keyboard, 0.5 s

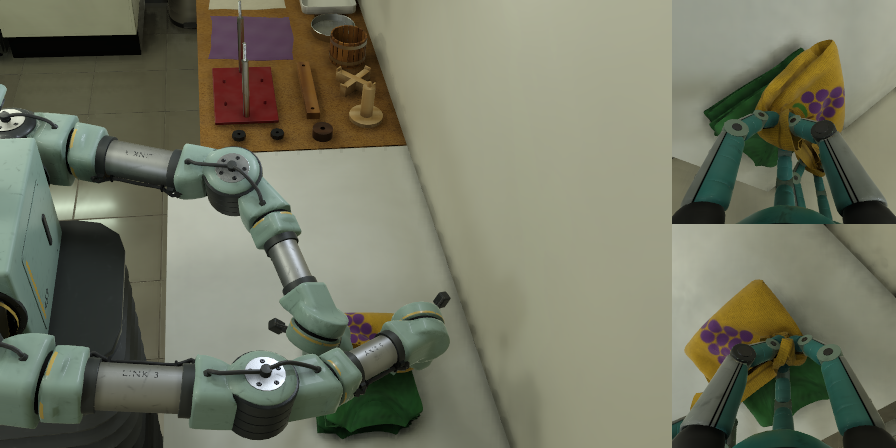R 201 1093 770, 7 87 48, 43 41 -80, 5, tips 0 -5 147, 7 9 148, -14 6 143. L 63 1088 744, 15 91 40, -19 -37 91, 7, tips 0 4 147, 8 -10 147, -16 -8 143. Base. Camera 1995, 5 71 70, 100 -6 0

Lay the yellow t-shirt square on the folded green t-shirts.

R> f1 s1 i1 x1 L> d1 f2 s1
